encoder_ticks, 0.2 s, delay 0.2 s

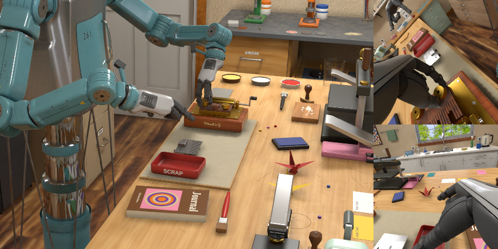R joints -2 33 11 120 64 -61 32, 438 -250 182, 15 74 -65, 99 -16 5, 72, tips 15 -12 123, 16 106 124, 6 44 75. L joints 42 33 -42 90 79 -79 -54, 444 139 93, 0 -1 -100, 0 100 -1, 2, tips 2 -34 125, 29 -58 126, 6 -43 71. Torso joints 425. Base. Camera 843 -1717 755, -22 90 -36, 97 25 2
2022,2420,2176,3413,2776,1359,2415,72,15,-12,123,16,106,124,6,44,75,2526,2419,1569,3077,2942,1151,1429,2,2,-34,125,29,-58,126,6,-43,71,425,0,0,2048

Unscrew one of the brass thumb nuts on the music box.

2022,2420,2176,3413,2776,1359,2415,72,15,-12,123,16,106,124,6,43,75,2526,2419,1569,3077,2942,1151,1429,0,11,-38,124,23,-53,124,6,-43,71,425,0,0,2048
